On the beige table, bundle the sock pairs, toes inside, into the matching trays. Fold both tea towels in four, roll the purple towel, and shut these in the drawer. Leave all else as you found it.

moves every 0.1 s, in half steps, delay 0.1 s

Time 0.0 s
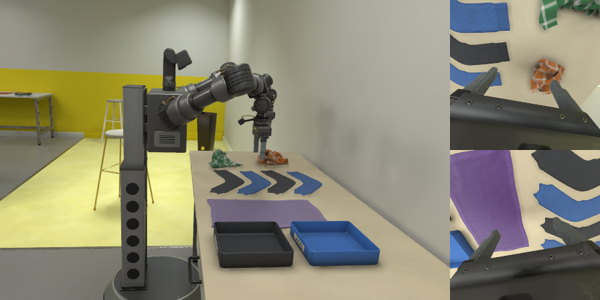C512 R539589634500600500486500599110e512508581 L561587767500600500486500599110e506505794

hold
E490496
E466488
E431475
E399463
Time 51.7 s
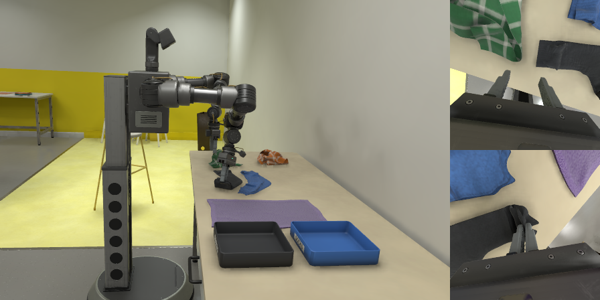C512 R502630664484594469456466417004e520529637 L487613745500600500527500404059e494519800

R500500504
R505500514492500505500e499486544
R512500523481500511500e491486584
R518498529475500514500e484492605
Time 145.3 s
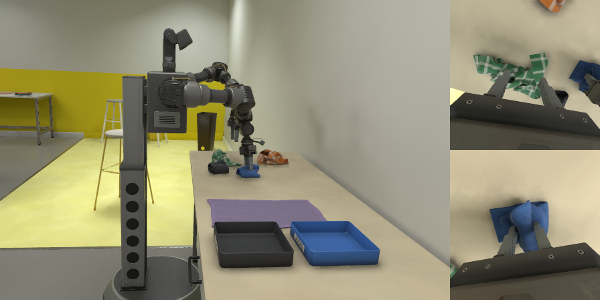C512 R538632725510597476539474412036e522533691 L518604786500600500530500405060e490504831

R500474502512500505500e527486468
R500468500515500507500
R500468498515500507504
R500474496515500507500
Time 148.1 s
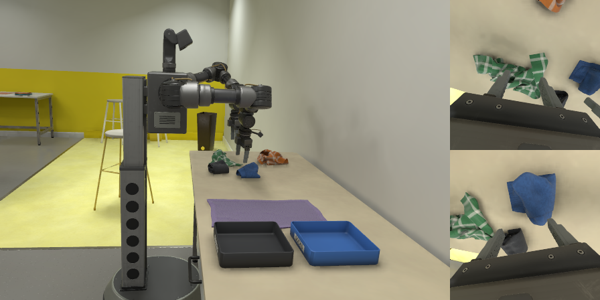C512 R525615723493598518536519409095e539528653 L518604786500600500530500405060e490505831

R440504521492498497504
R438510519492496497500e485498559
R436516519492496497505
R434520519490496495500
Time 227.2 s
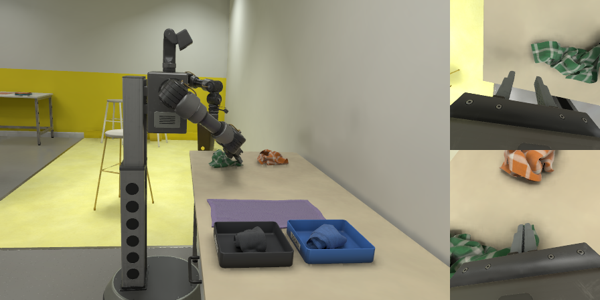C512 R529633775550574545566500425002e511582677 L485602827500600500514500401041e435521858

R503480486
hold
R502498498
hold
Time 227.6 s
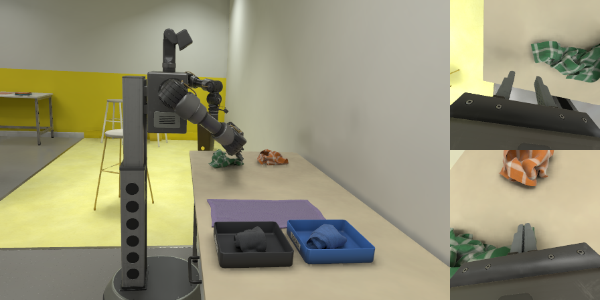C512 R530629772550574545566500425002e512583674 L484602827500600500514500401041e435521858

hold
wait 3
R501498486498508506500 L500500498500500500497
R504498472495516512500 L500500498500500500496
R507496462495522516500 L500502494
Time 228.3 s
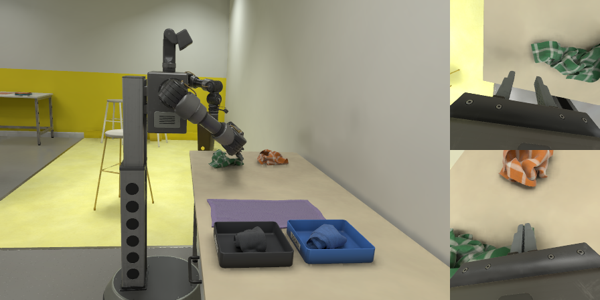C512 R530629772550575543565500424002e512583674 L484602827500600500514500401041e435521858

R507498464495522516500 L501504492
R504498476e485504513
R501500490498506504500e519470516
Re541444517
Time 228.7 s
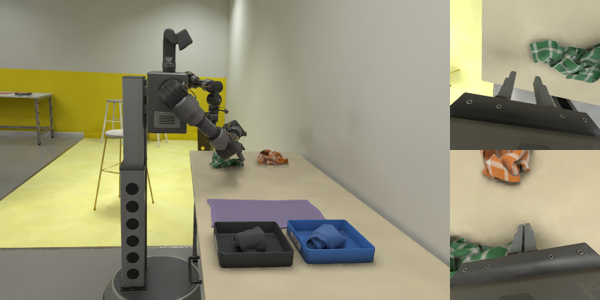C512 R531629765548581535555504416002e506589675 L485602826500600500514500401037e436521858

Re543436519
Re543430519
Re538424521 L500498498
Re534422523
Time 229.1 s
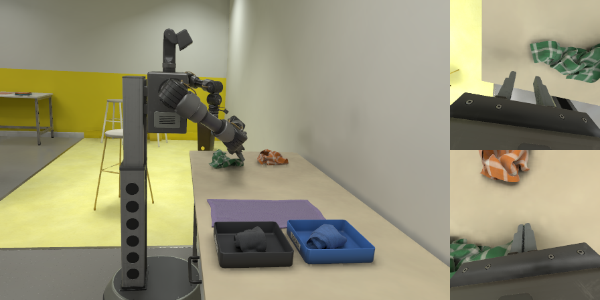C512 R531628765548581535554503416002e514577678 L485602826500600500514500401037e436521858

Re530416526
Re526414528
Re518414532 L500500500
R501498492498504504500e512430525 L500502498
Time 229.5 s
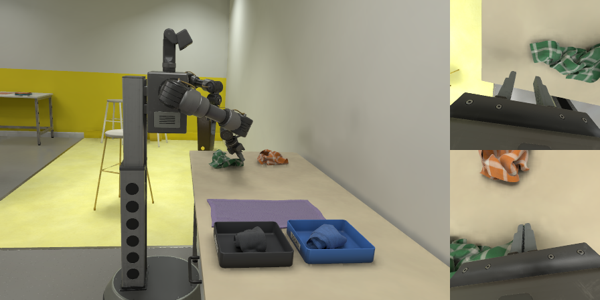C512 R531629765548581534554503416002e520562683 L485602826500600500514500401037e436521858

R504496478495512510500e505464512 L501504492
R505496466495520516500e504488500 L501504486
R507498462495522518500e504492496 L502506480
R507498462495522516500e506486496 L502508476
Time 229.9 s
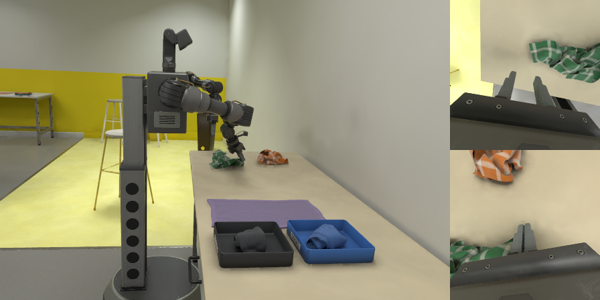C512 R532628762546584529548504413002e522553686 L485603825500600500514500401037e437521858

R507496462495522516500 L502512472
R505496462495522516500 L503514468
R507496462493522517500e508480497 L501516462
R507496462493522515500e508468503 L502516454
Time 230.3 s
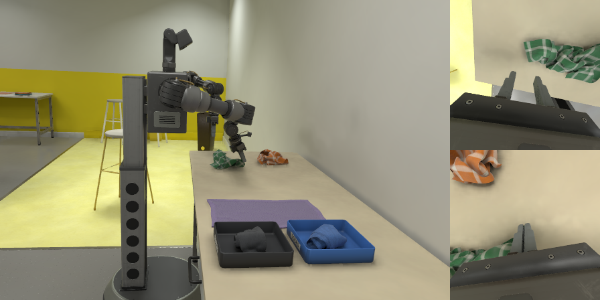C512 R533627755540589520534506406002e523551684 L485605820500600500514500401037e442519857

R507494464493522515500e510462499 L500518448
R505494464495522516500e510468495 L501520444
R505496464495522518500e511468493 L501522440
R503496462495522516500e511466493 L503524434
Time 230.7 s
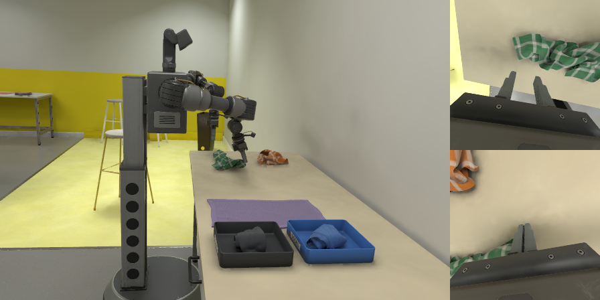C512 R534627748533594511520505402002e525545684 L485609811500600500514500401037e452518855

R505494462495522516500e508470497 L502526428
R505494464493522515500e506470495 L502528424
R505496464493522517500e509472493 L502530420e609506445
R504496470495518514500e507476493 L503532414e623490422
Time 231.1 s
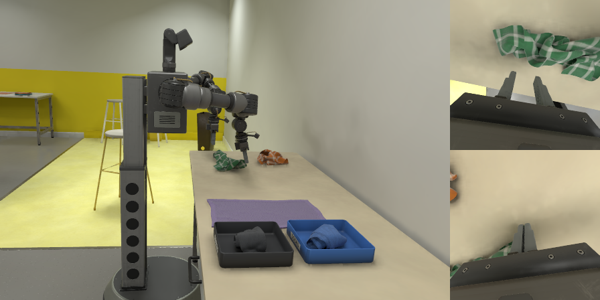C512 R535626741523597503505502400002e527539682 L486614797500600501514500401037e469519849

L501532412e635470394
R500498494 L502524428e610472401
L501512460
hold
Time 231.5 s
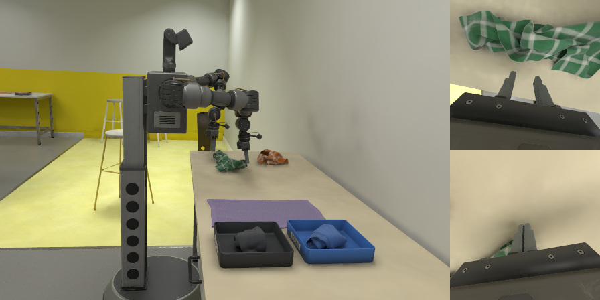C512 R536625737518598499497500400002e528536682 L487620781500600501514501401037e494515831

hold
hold
L500500500
hold
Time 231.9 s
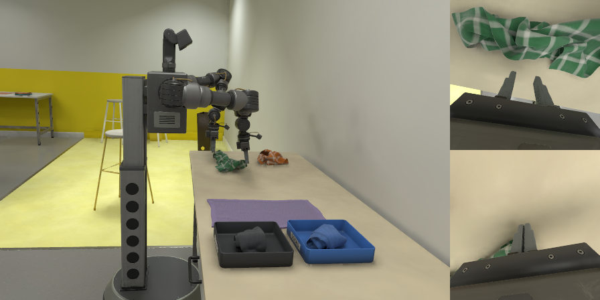C512 R535625737518598499497500400002e528536682 L486620780500600500514500401037e495515829

R502500496 L500498496
R502500496500502500500
L500500498
hold
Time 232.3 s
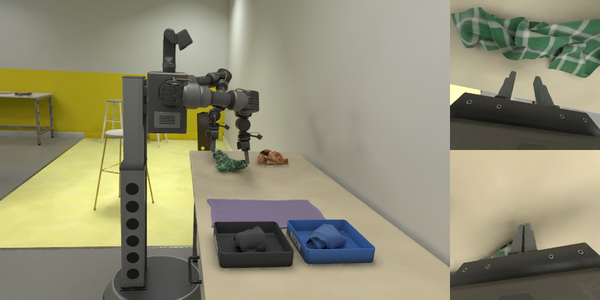C512 R536625737518598499497500400002e528536681 L487620780500600500514500401037e496515829

R500498500
hold
L502502494
L511518467e528538474
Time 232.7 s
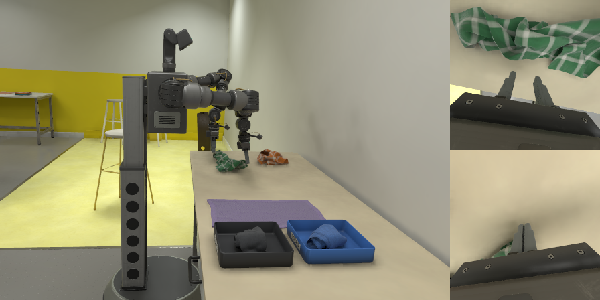C512 R536625736518598499496500400002e528536681 L487620779500600500514500401037e496515829

L521536435e550574450
L525548420
L524546422
L519540433
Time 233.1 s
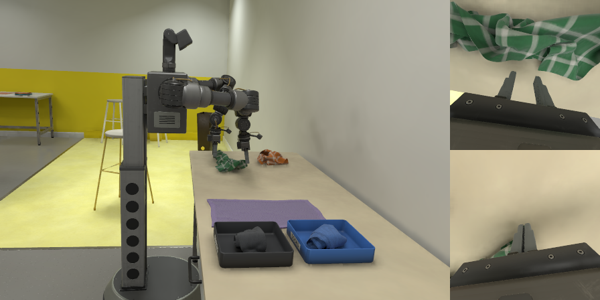C512 R536625737518598499496500400002e528536681 L490626770500600500514500401037e504526820

L514536445
L511532463
L508530477
L505526488
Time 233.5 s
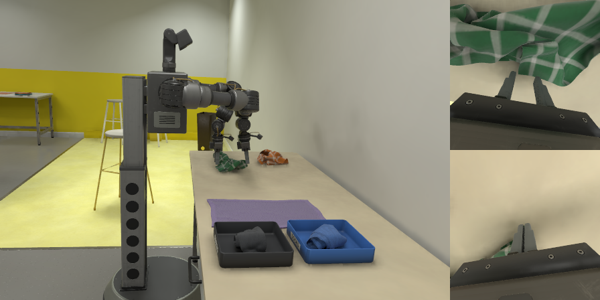C512 R536625736518598499496500400002e528536681 L493634759500600500514500401037e511533808

L500522496
L498518500
L500514502500500500492
L500508498
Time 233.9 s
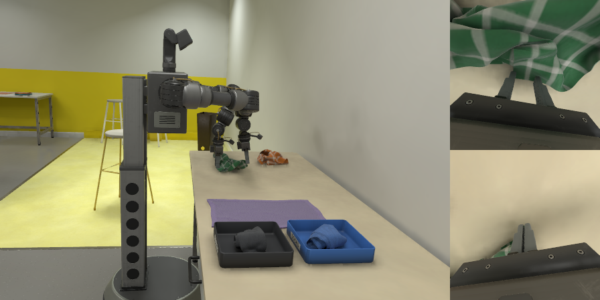C512 R536625737518598499496500400002e528536681 L494638757500600500514500401037e512538807

L500504498500500500491
L500504494
L500504496500500500497
L500504494
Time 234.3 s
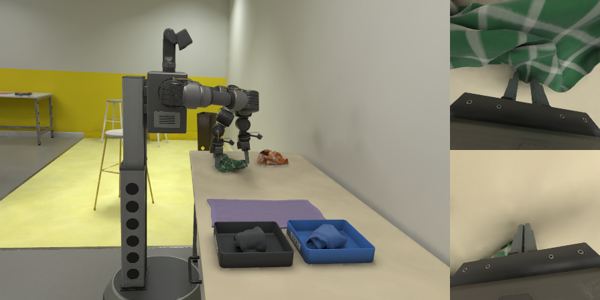C512 R536625736518598499496500400002e528536681 L494639757500600500514500401024e512538806

L500504494500500500496
L501504492
L500504494500500500495
R500500500 L500504494
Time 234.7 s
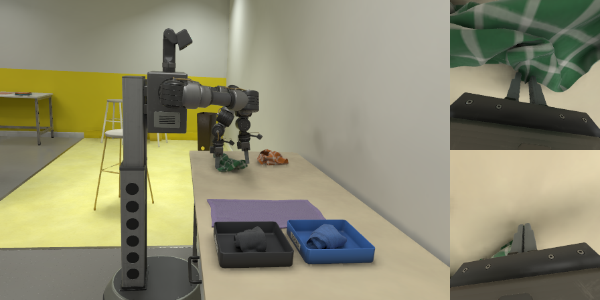C512 R536625736518598499496500400002e528536681 L494639755501600500514500401017e512539805

L500504494500500500494
L501504492500500500494
L501504492
L501504492500500502495
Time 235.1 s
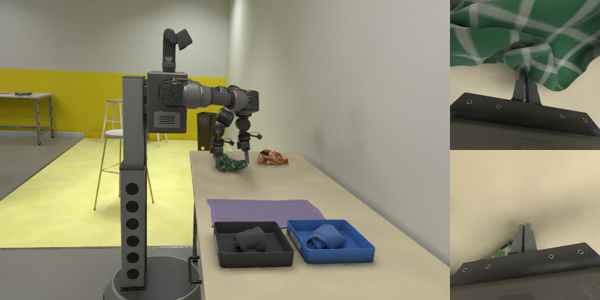C512 R536625736518598499496500400002e528536681 L494639754501600500514500401004e513539804

hold
hold
hold
hold
R501490490500510502500e505486490 L504486498
